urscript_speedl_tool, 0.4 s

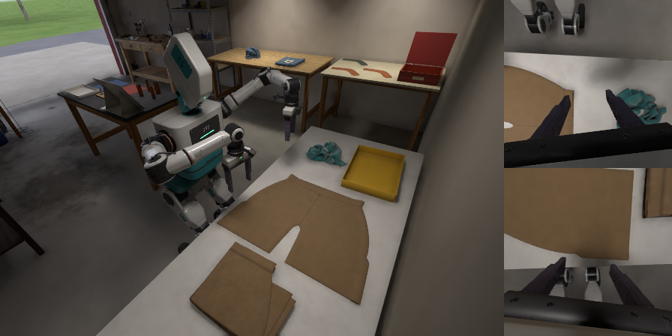R -91 719 829, 0 100 0, -72 0 -70, 96. L 166 653 1127, 0 100 0, 41 0 91, 78. Base. Camera 872, -3 61 79, 100 5 0

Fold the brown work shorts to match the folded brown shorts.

speedl(in_tool([0.000, 0.075, 0.015, 0.00, -0.01, 0.62]), a=5) # right
rq_move(167) # right
speedl(in_tool([-0.021, -0.052, 0.028, -0.01, 0.00, -0.62]), a=5) # left
rq_move(170) # left
set_base([0.000, 0.000, 0.000])
